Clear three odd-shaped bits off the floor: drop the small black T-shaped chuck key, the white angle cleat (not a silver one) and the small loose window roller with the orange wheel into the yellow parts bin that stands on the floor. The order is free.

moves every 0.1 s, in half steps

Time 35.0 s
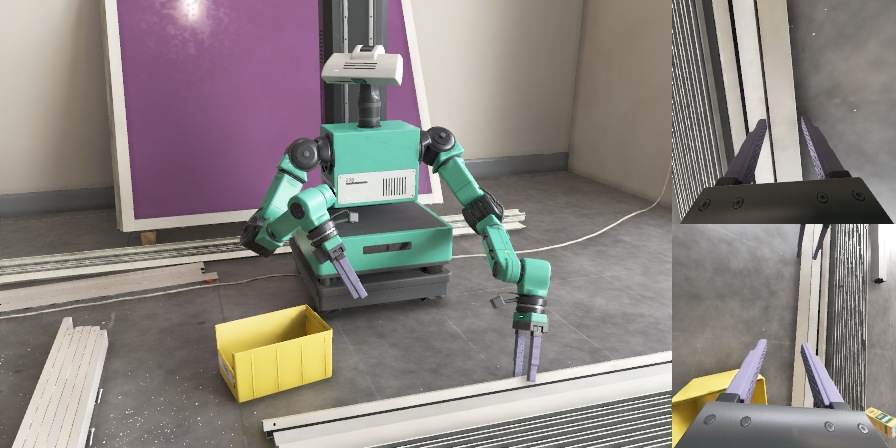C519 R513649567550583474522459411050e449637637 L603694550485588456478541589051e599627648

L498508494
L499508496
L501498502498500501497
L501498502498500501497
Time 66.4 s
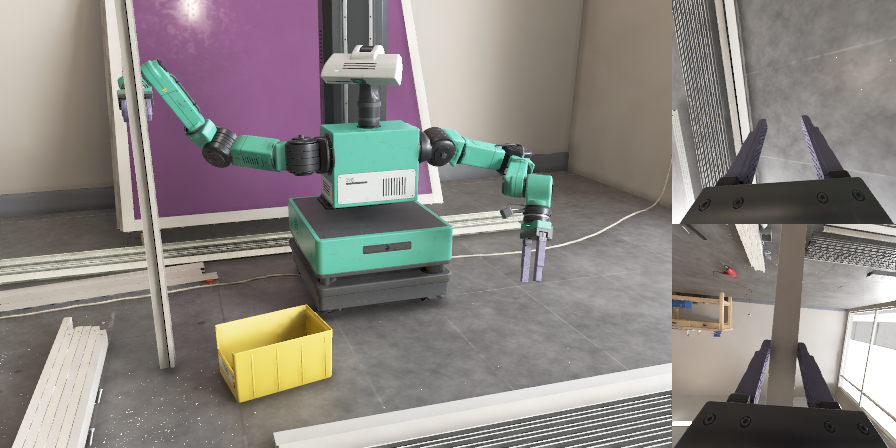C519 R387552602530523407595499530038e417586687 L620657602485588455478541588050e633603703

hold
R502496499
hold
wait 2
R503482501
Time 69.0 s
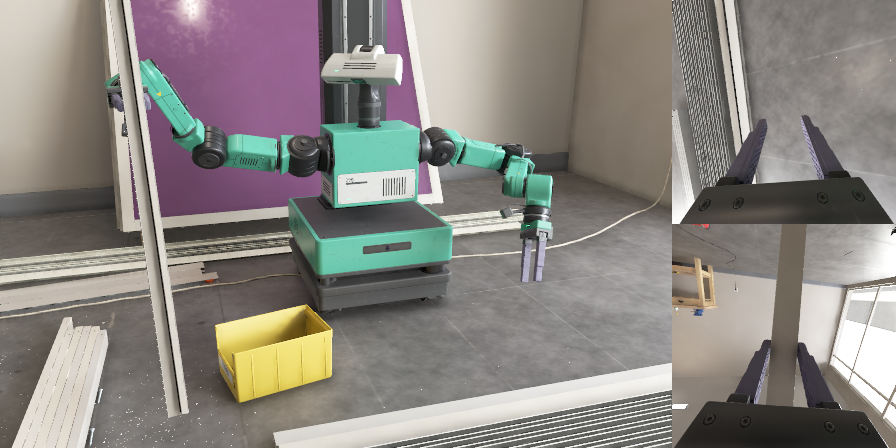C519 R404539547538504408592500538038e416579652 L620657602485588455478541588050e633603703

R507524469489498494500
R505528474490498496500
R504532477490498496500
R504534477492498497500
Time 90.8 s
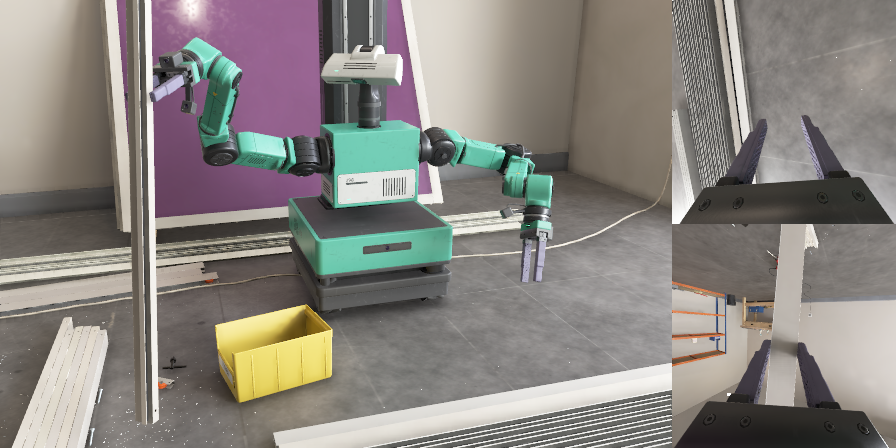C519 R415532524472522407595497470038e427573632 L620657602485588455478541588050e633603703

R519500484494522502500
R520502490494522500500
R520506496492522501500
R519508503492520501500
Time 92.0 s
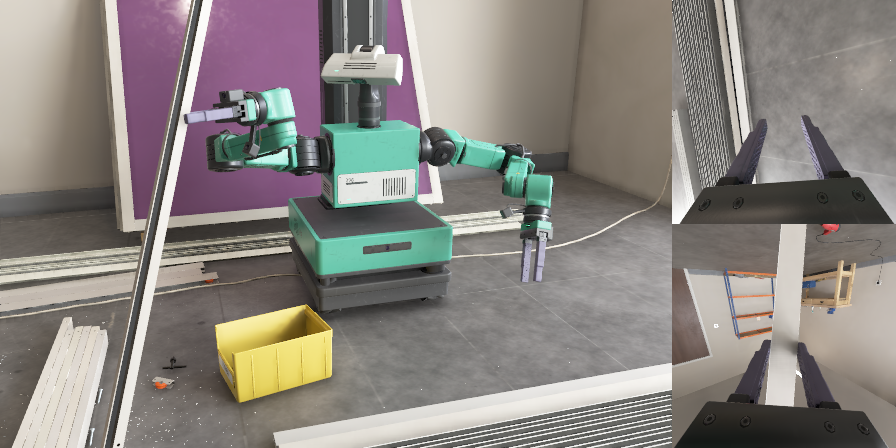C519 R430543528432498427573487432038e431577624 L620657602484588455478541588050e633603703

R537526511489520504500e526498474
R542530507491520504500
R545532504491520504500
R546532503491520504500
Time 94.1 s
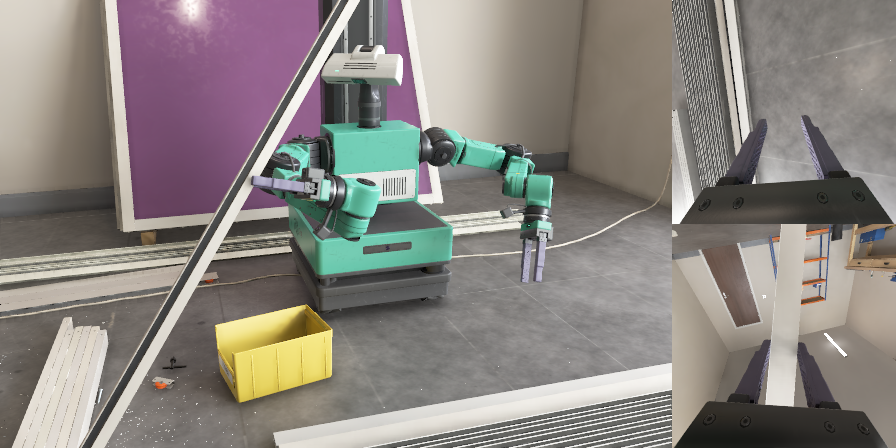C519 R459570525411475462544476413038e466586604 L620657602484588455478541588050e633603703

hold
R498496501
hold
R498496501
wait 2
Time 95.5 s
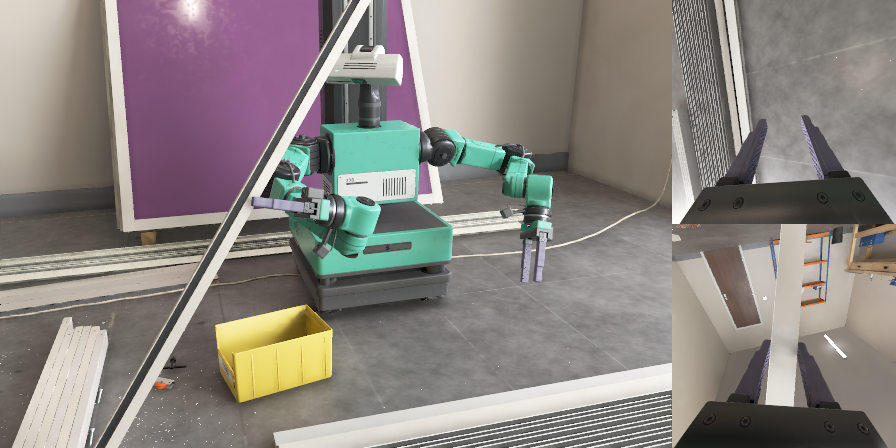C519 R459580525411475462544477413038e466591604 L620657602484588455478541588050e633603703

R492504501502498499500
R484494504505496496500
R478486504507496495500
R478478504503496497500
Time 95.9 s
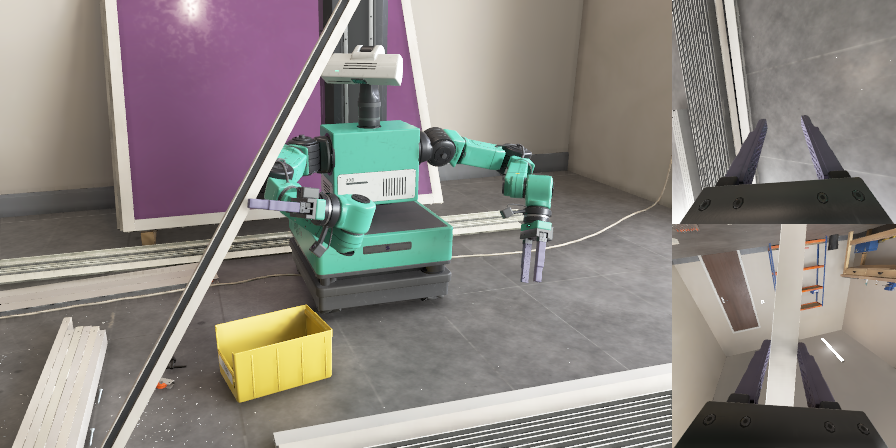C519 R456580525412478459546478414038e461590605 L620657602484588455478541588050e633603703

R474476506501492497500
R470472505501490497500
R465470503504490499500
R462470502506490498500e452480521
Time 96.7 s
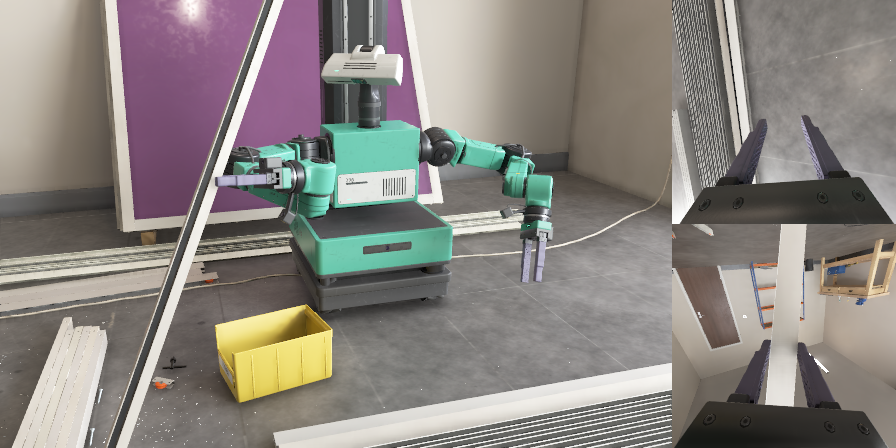C519 R441570525420490441560482422038e440584615 L620657602484588455478541588050e633603703

R458466491507484497500
R461466488507484497500
R463468487507484497500
R464470484507484497500
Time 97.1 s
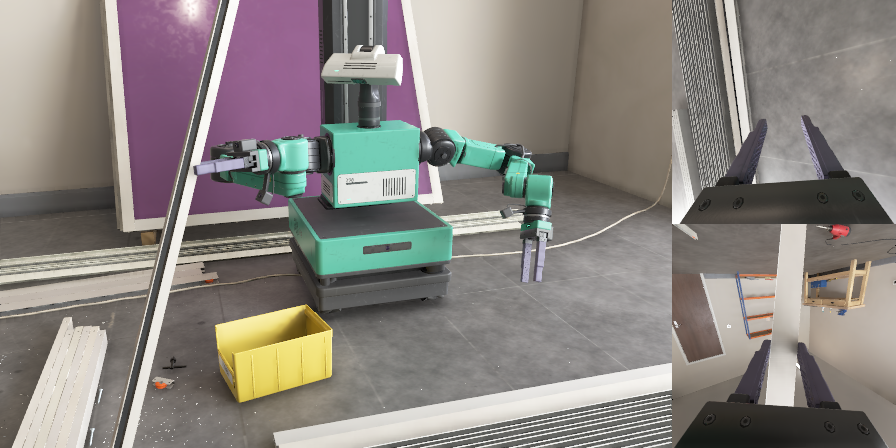C519 R432564522428499431568486428038e433583621 L620657602484588455478541588050e633603703

R467472481506482498500
R470474479506482500500
R471474477508484499500
R473474474508484499500
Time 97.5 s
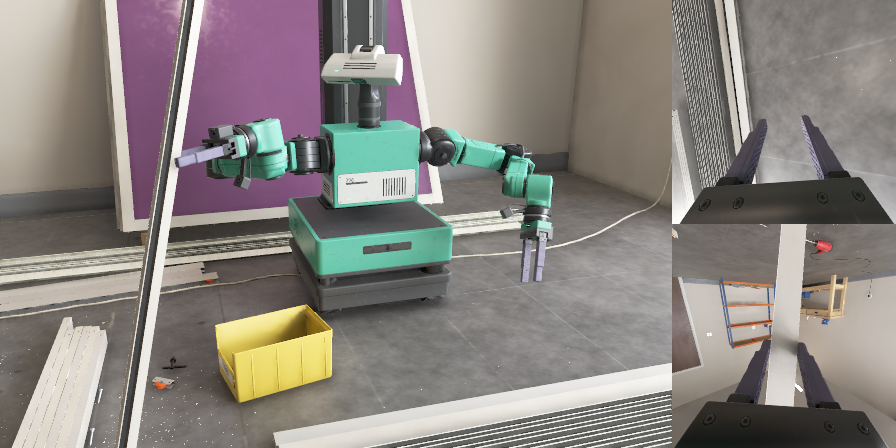C519 R425559518437507422577490437038e430581625 L620657602484588455478541588050e633603703

R478476472506482500500
R480478471506482500500
R483478468509484501500e509482494
R487478467509484501500
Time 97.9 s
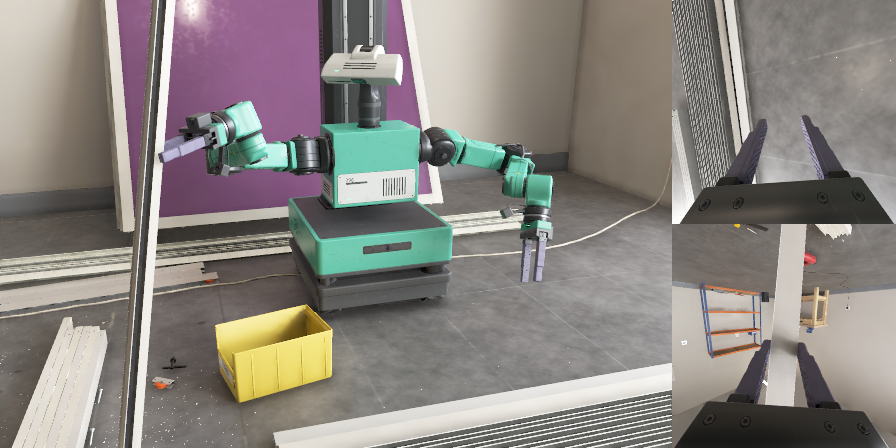C519 R420555511448515416585494447038e431579624 L620657602484588455478541588050e633603703

R490480470507482502500
R495482472504482500500
R499482477505482502500
R501484480503482503500
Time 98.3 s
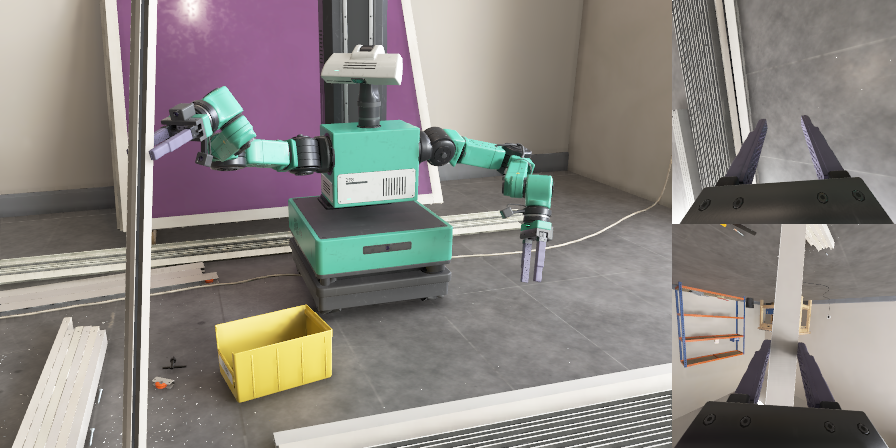C519 R418553504460521411591498459038e434575622 L620657602485588455478541589050e633603703

R496486491501480502500
R494490502500480500500
R490492513500480500500
R490492517500480500500
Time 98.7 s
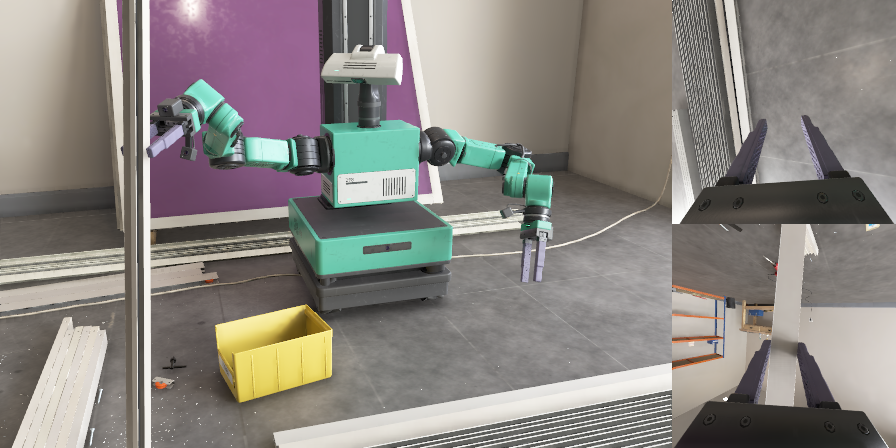C519 R417552504474524406596500473038e432575624 L620657602484588455478541588050e633603703

R488492520498480501500
R487494522498480501500
R485494523497480499500
R485494527499480498500
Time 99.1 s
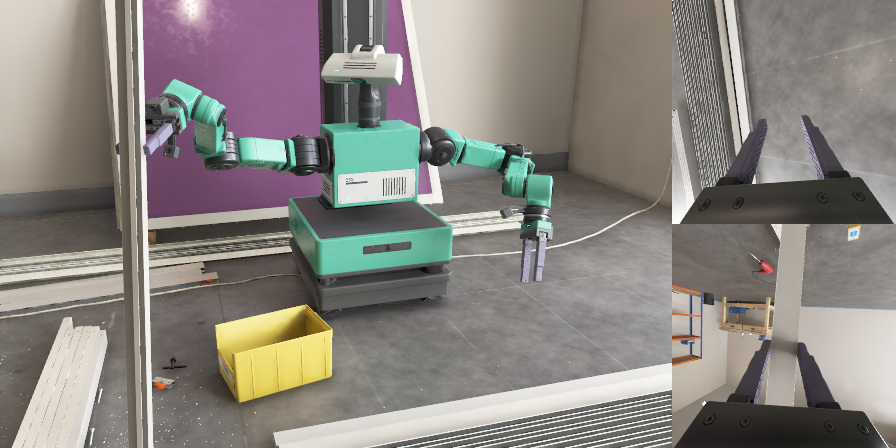C519 R414552508489524404599500489038e427576629 L620657602484588455478541588050e633603703

R485494534497480499500
R482494537496480500500
R481496540496480500500
R481498544497480499500
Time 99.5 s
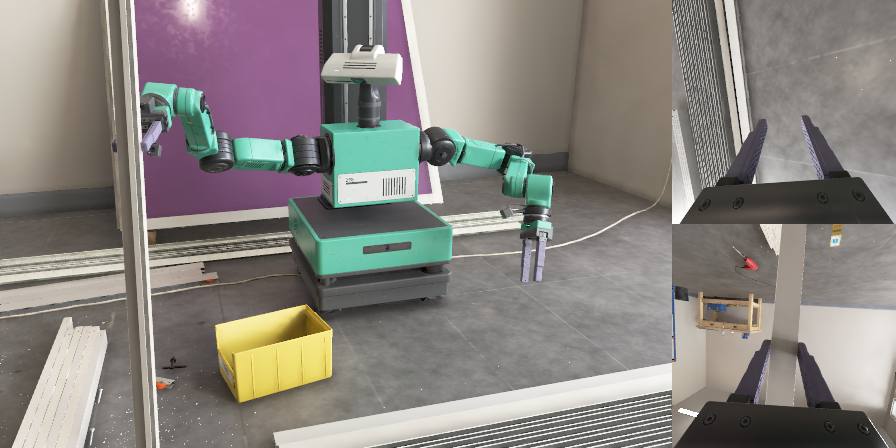C519 R410552516504523403600500504038e423579635 L620657602484588455478541588050e633603703

R479496545496482500500
R479498545496484500500
R480498542496486500500
R480500542497486499500
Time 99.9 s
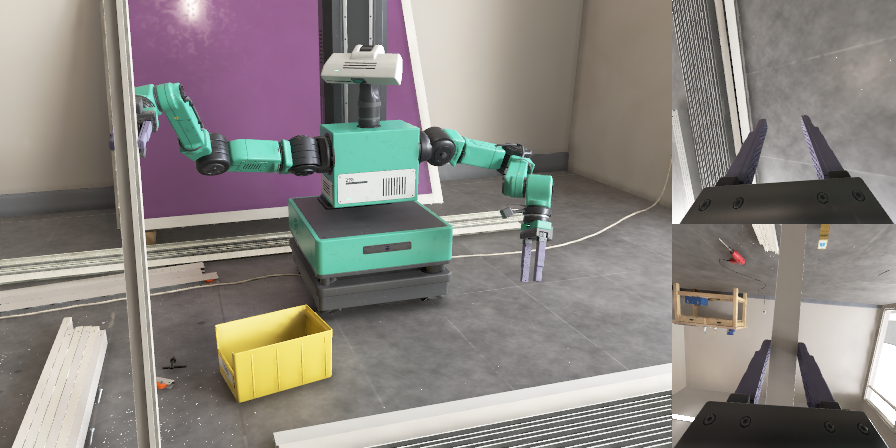C519 R406553525516520403599501517038e419581641 L620657602484588455478541588050e633603703

R481496544497488499500
R481494544499492498500
R486490536504498500500
R491488527
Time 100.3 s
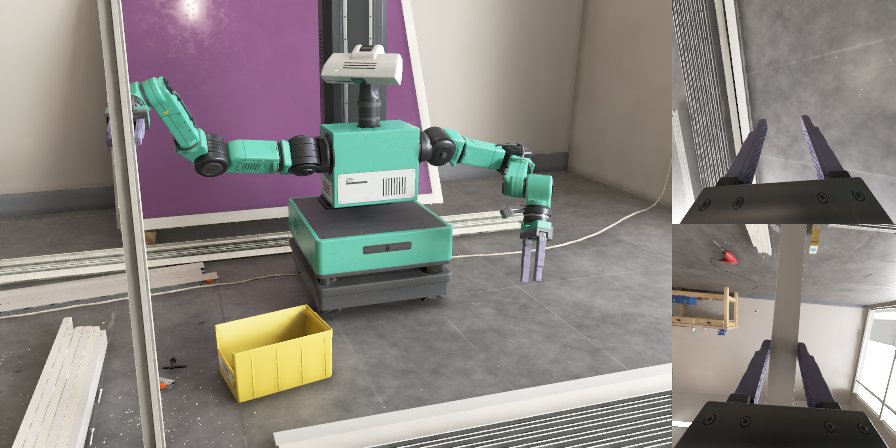C519 R401553534522521405597500523038e418582644 L620657602485588455478541588050e633603703

R498486522503502501500
R497488525503504501500
R496490538503508501500
R495490552498508501500
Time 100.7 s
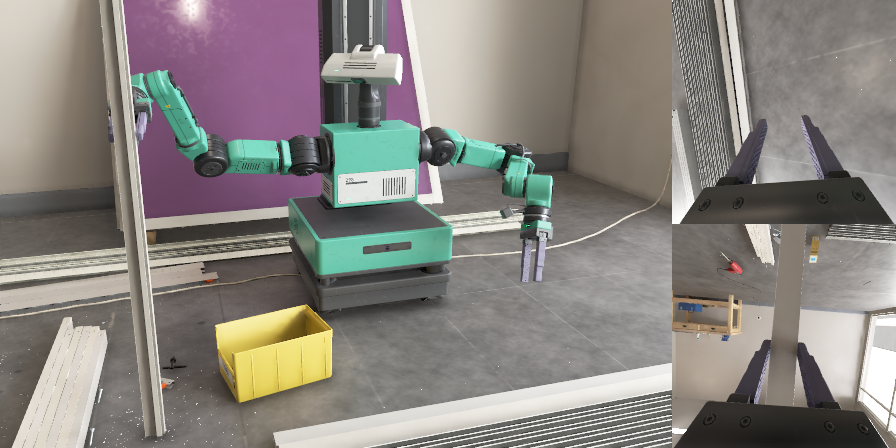C519 R401552540519526405598500519038e417584647 L620657602485588455478541589050e633603703

R495492558497508499500
R498496559497510499500e491534536 Le500500500
R503496557498512501500e492534533
R505494552498514501500
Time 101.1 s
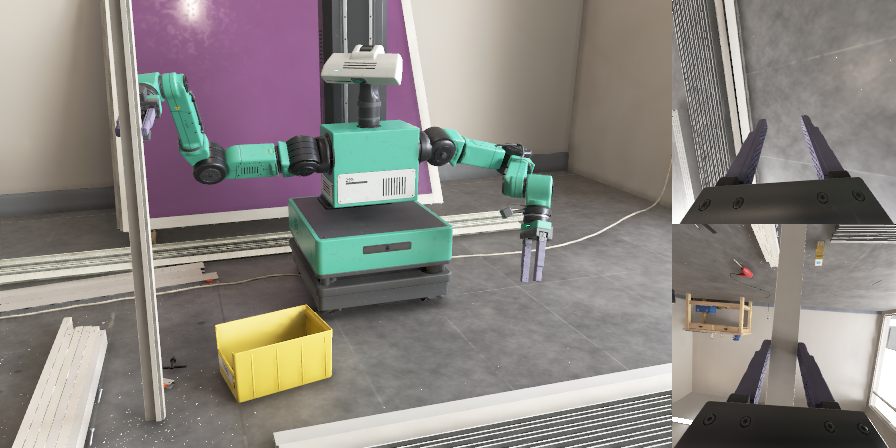C519 R400551552511525404599500511038e415591656 L620657602485588455478541588050e633603703

R506494543497512499500
R508494536497510499500
R507494528498508501500
R506496519501508502500
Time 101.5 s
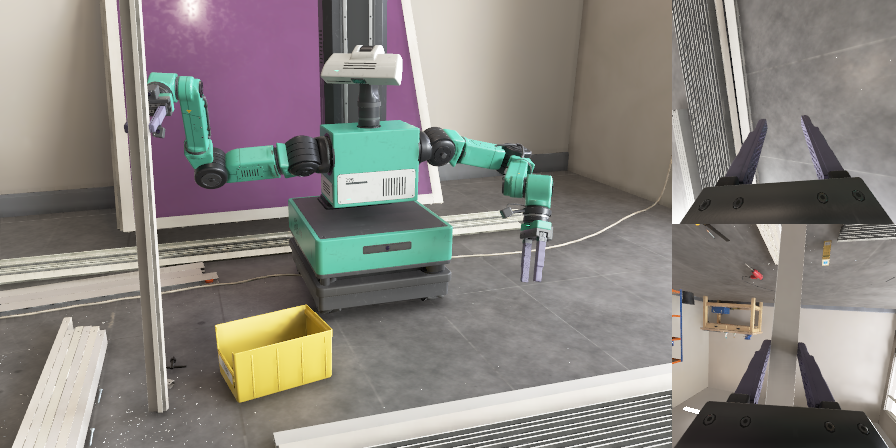C519 R401551560502525403600500503038e414595661 L620657602485588455478541588050e633603703

R506496510498506501500
R505494507496504500500
hold
R501496504502500499500
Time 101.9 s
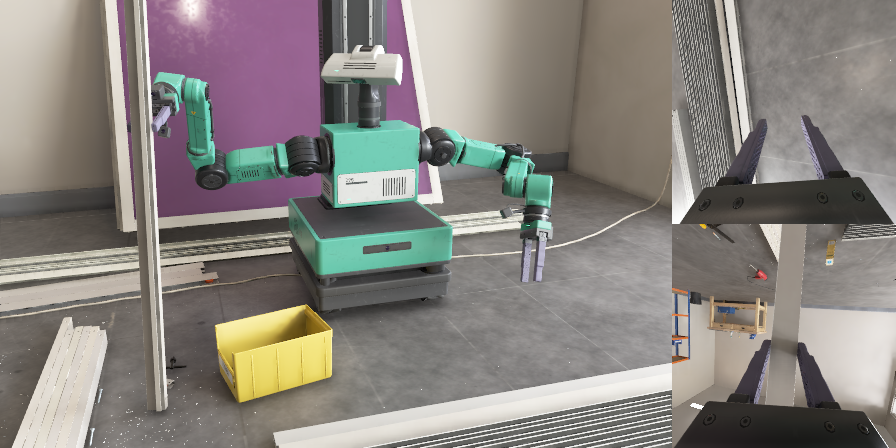C519 R402551562499524403600500499038e414596663 L620657602485588455478541588050e633603703

hold
hold
R501484502496500500500
R502474499
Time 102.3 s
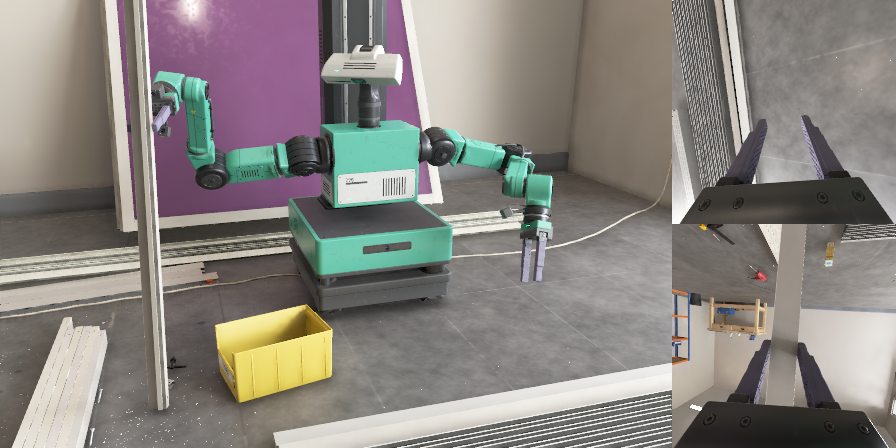C519 R402551562499525403600499499038e414596662 L620657602485588455478541588050e633603703

R503462497497498499500
R503458492494498500500
R506464483
R511472474491500499500
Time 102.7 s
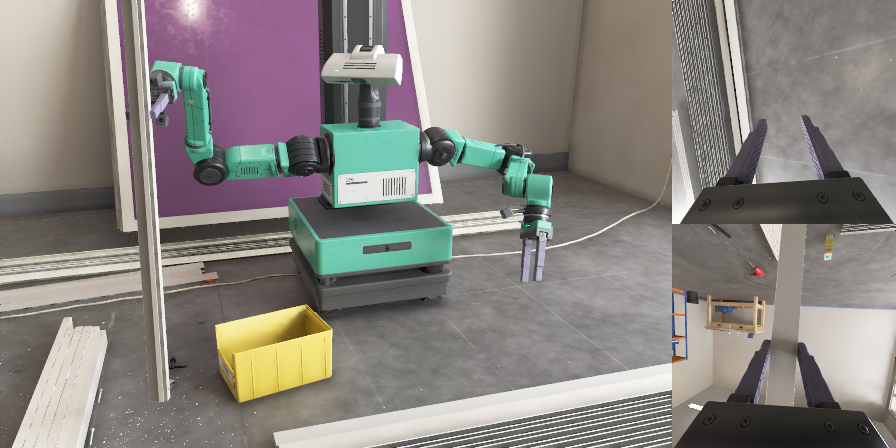C519 R403544559501523403600499501038e414591657 L620657602485588455478541588050e633603703

R516484466494500500500
R519488460492500501500
R520492458494500500500
R522492457494500500500
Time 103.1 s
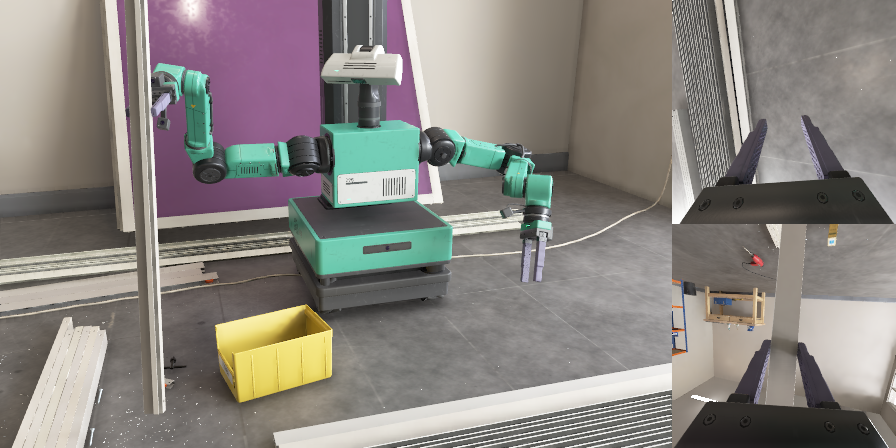C519 R406542550501517401600499501038e415589655 L620657602485588455478541588050e633603703

R522494457494500500500
R523496454494500500500
R523500454494500500500
R523502454494500500500
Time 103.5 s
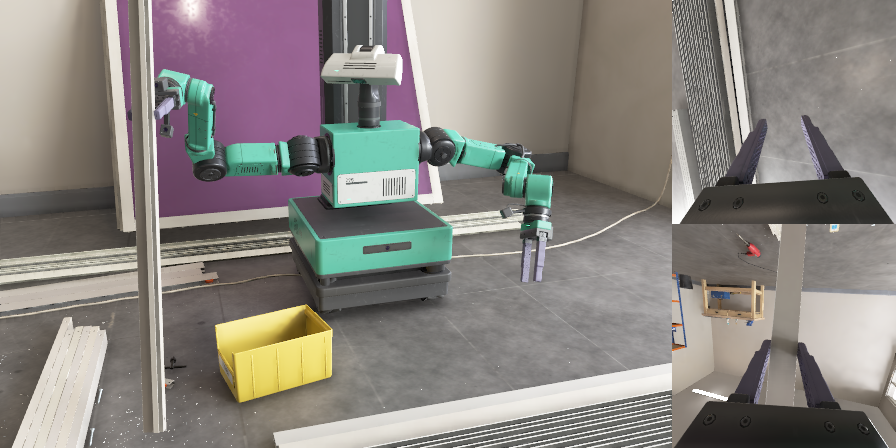C519 R411542539501512401600499501038e416588652 L620657602485588455478541588050e633603703

R523504454494502500500
R525504456496502500500
R525506456496500500500
R524508456496500500500
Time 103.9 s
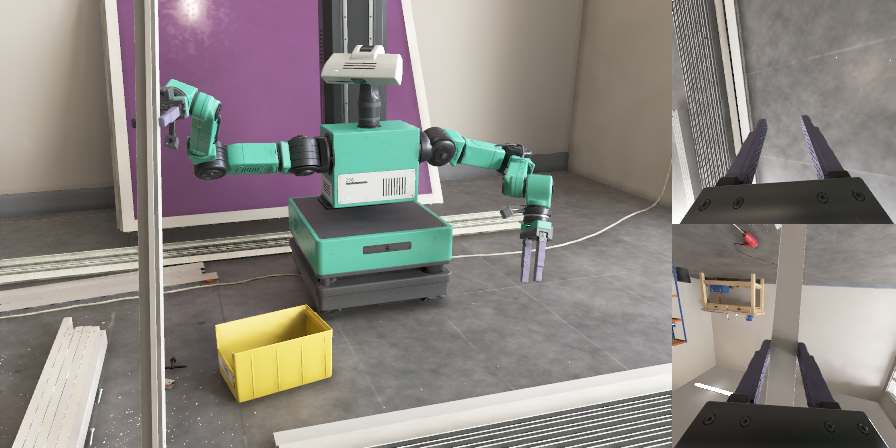C519 R416544529500507400600499500038e417586647 L620657602485588455478541588050e633603703

R521508460496502501500
R519508467496502501500
R516512474
R510520483497500499500
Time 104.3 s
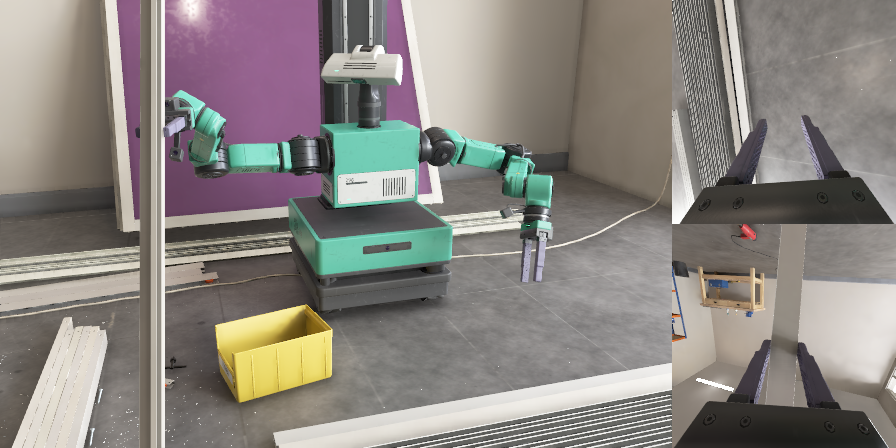C519 R419547521499503400600499499038e418585643 L620657602485588455478541588050e633603703

R505522491
R502518499
R501508504503500501500
hold
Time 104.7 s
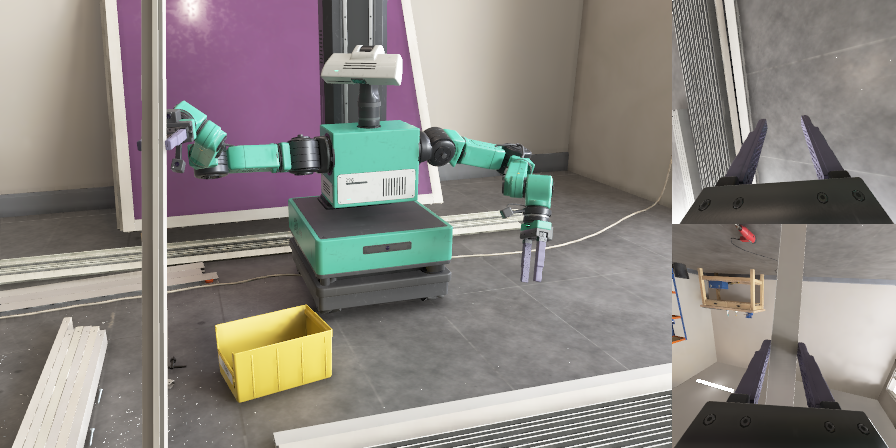C519 R420552519499504400600499499038e418586644 L620657602485588455478541588050e633603703

hold
hold
R499508498
R501516497
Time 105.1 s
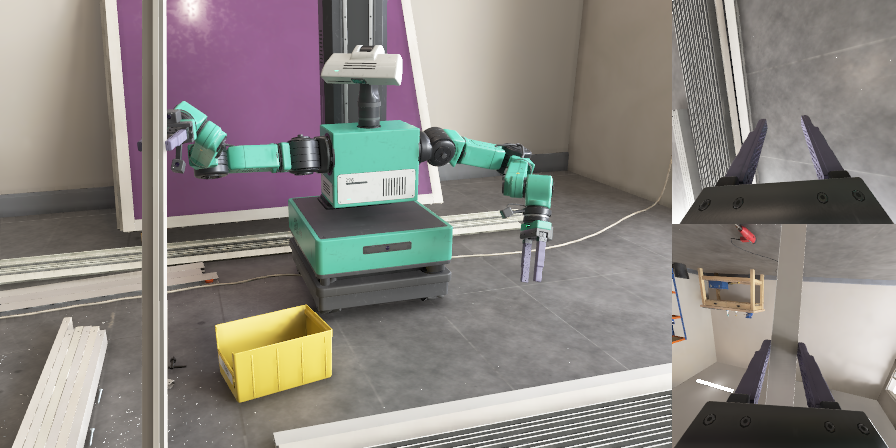C519 R420553519499503400600499499038e418586644 L620657602484588455478541588050e633603703

R500520500
R500520506
R503516512503500501500
R503506518
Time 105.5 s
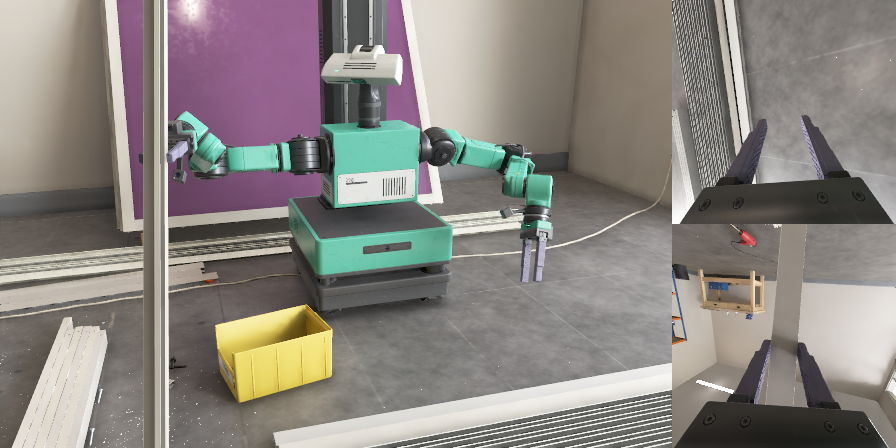C519 R420558520499504400600499499038e417587647 L620657602485588455478541588050e633603703

R502496521
R499492520497498499500
R500492515500496500500
R501488513502496499500
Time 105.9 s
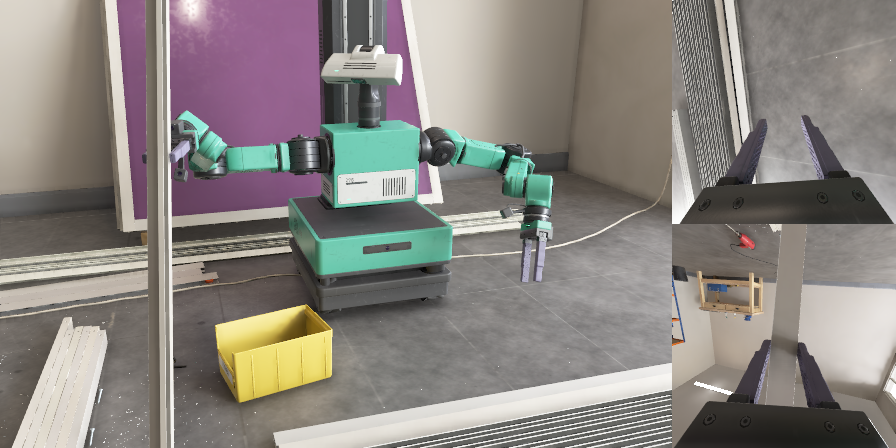C519 R420559524501505400600499501038e416588650 L620657602484588455478541588050e633603703

R497486510500496500500
R495486509498494501500
R491488510498492501500
R490488513500490500500
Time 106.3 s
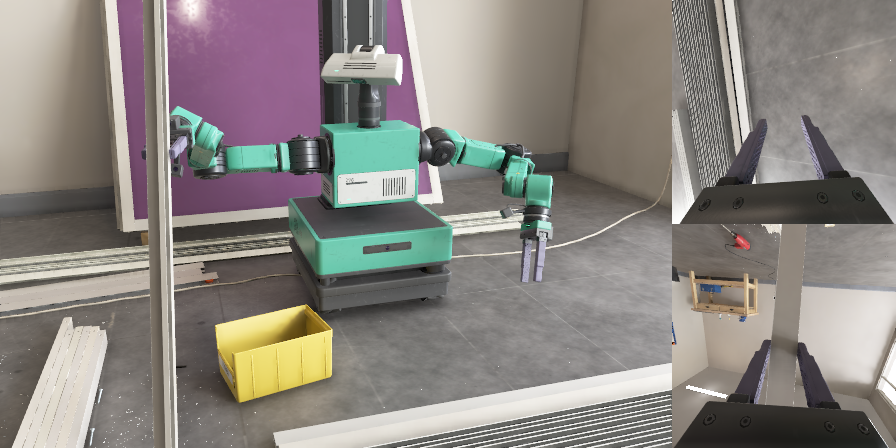C519 R419557525506507400600499506038e416588651 L620657602484588455478541588050e633603703

R486490519500488500500
R481490527497486499500
R476492533497486499500e497512514 Le500498500
R477494539498484501500
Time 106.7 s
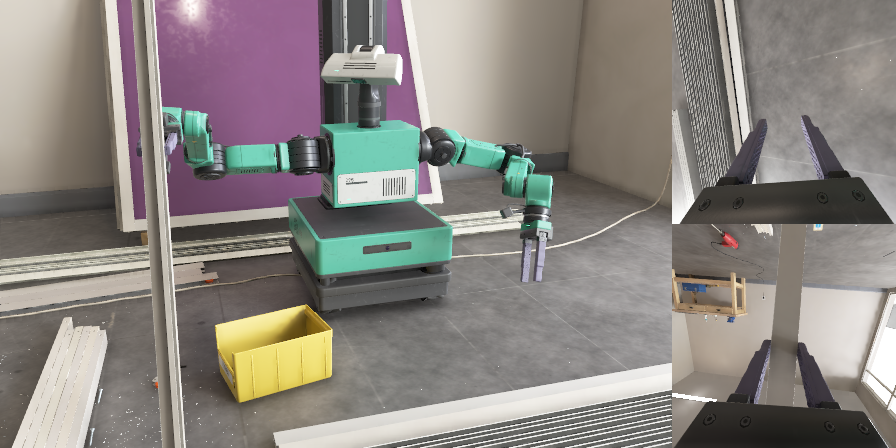C519 R415557530516507402599499516038e415589654 L620657602484588455478541588050e633603703

R475496546496484501500
R471500557493486498500
R468506571493490498500
R468512582493492498500
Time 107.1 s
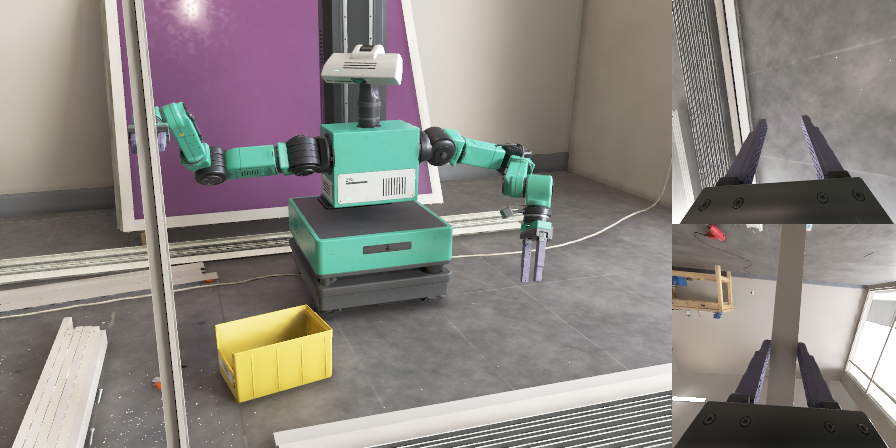C519 R410558543526503404596500526038e414594661 L620657602484588455478541588050e633603703

R467516586493494498500
R469516585492496497500e507544551
R470514583494498496500e511544543
R471512578495498498500e513538538
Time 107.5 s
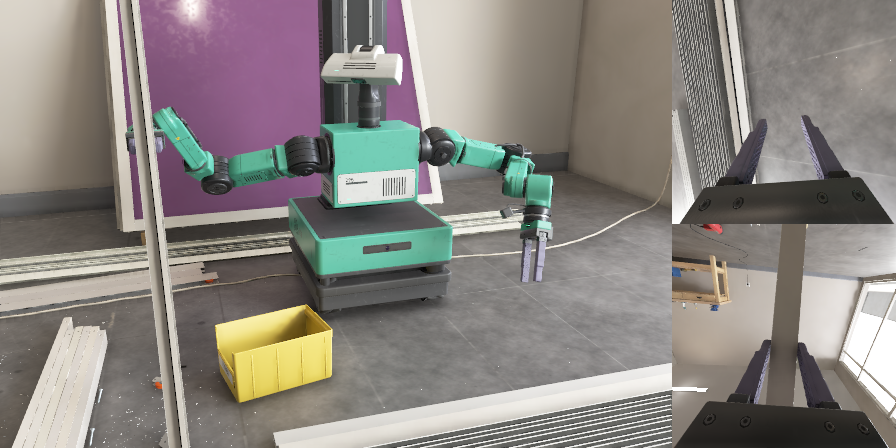C519 R403562561529496404596499529038e416604673 L620657602484588455478541588050e633603703

R472510576495500498500e513532533
R470510572493500498500e516534530
R470510570495500498500
R471508568497500499500
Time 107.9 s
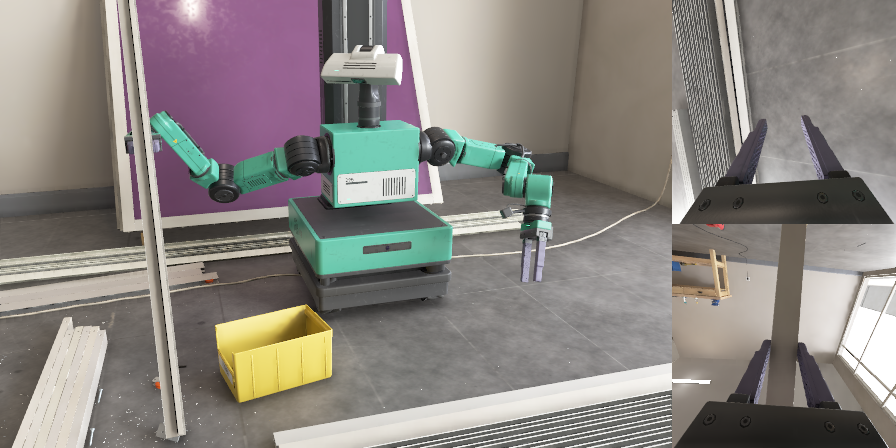C519 R396565577530492405595500530038e420611680 L620657602485588455478541588050e633603703

R472506565497500499500
R470504561496500500500
R473502558495500498500
R476502553
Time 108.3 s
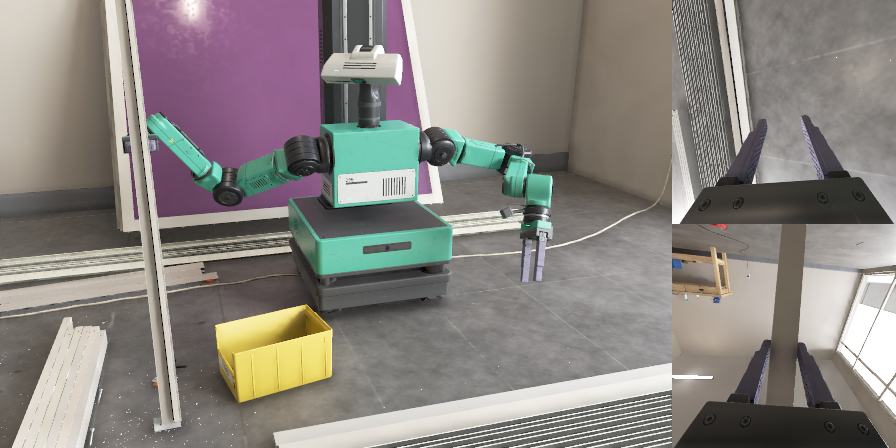C519 R391567590530489405595500530038e422615684 L620657602485588455478541588050e633603703

R477500546
R479498539
R484494530
R489494522
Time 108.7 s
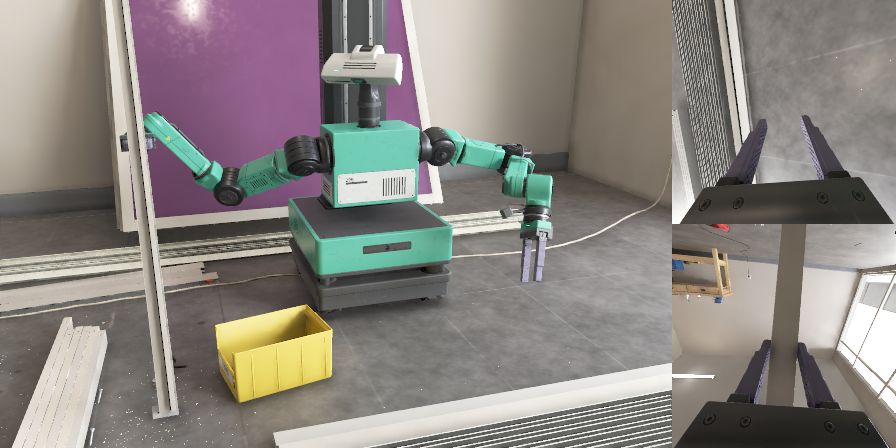C519 R386567599530490405595499530038e423615685 L620657602485588455478541588050e633603703

R494496511
R500496504
hold
hold
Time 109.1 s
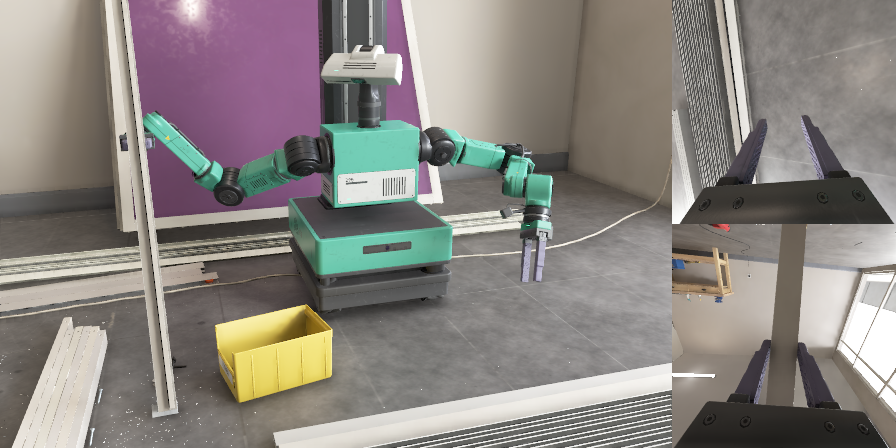C519 R385567601530489405595499530038e423615685 L620657602485588455478541588050e633603703

R506492498500502500500
R512488493503504501500
R519484488505508502500
R525482486505510502500
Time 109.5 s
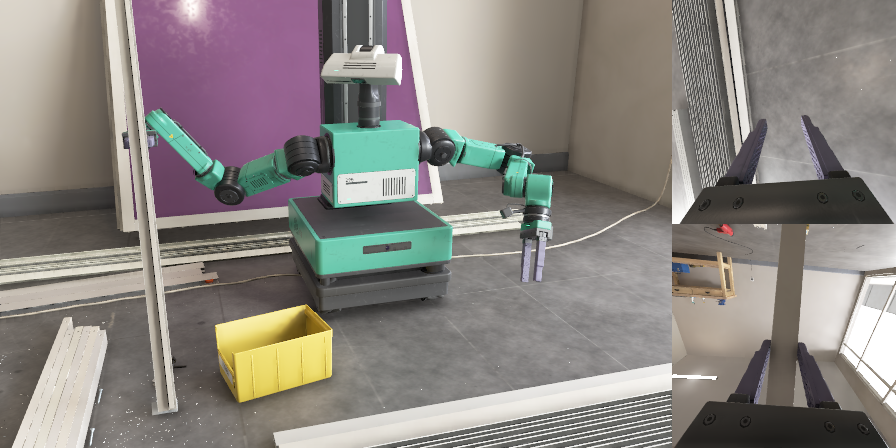C519 R388566599527492404596499527038e423614687 L620657602485588455478541588050e633603703

R528480483505510502500
R532476479505512502500
R536474473507514502500
R539474467508516503500
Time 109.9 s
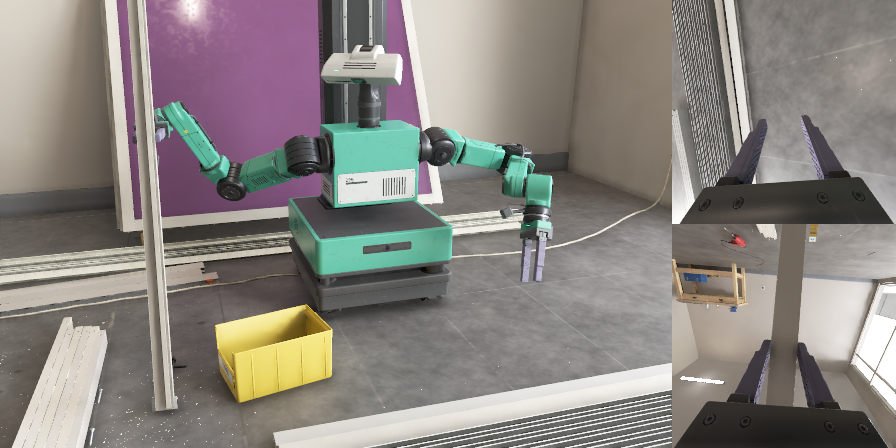C519 R394562594517499401599499517038e424612691 L620657602485588455478541588050e633603703

R535474463510516503500
R533474463510516503500e491468506
R528478467507514502500
R522482470504512500500
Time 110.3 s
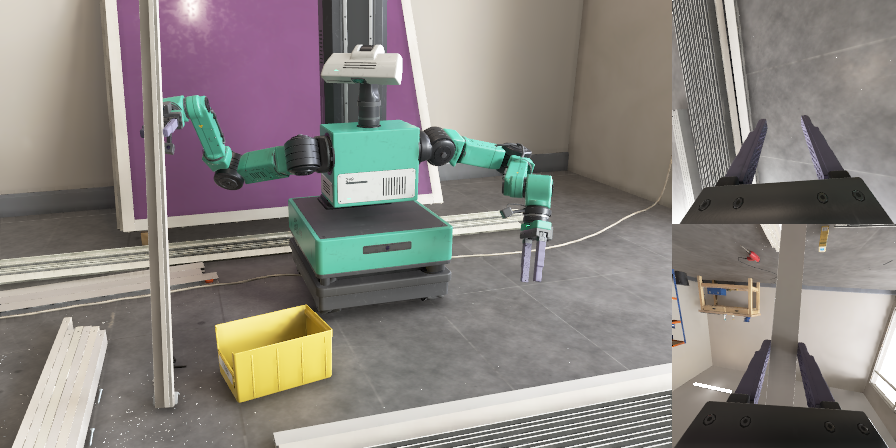C519 R401558585505508400600499505038e422604693 L620657602485588455478541588050e633603703

R516484474503510501500
R513486480503510501500
R511488485503508501500
R508490488
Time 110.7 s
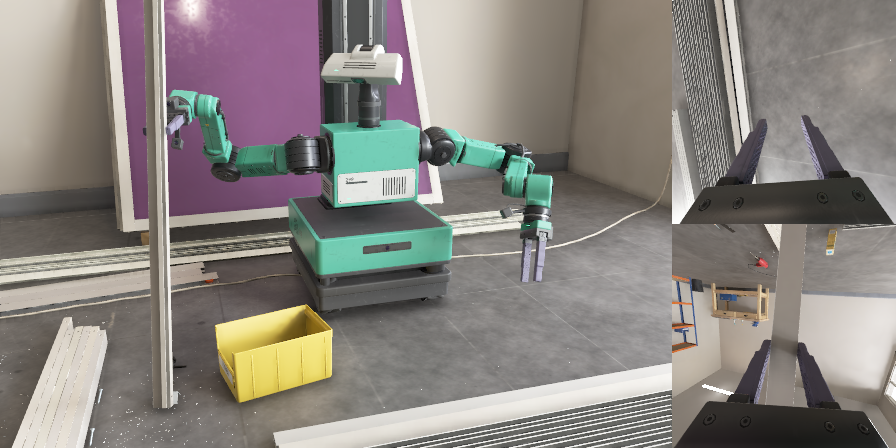C519 R404556580498512401600499498038e421598693 L620657602485588455478541588050e633603703

R502492495
R500494500498500501500
hold
hold
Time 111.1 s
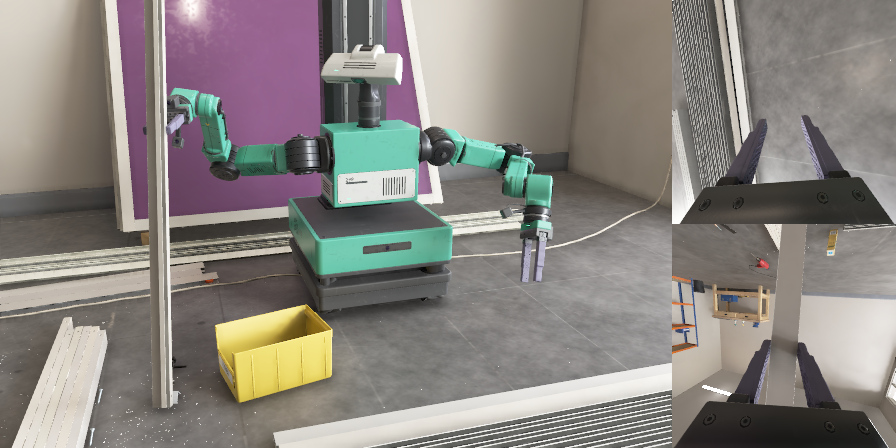C519 R404556579498513401600499497038e420598692 L620657602484588455478541588050e633603703

R501482497
R501470491
R504460483
R508454477495500498500
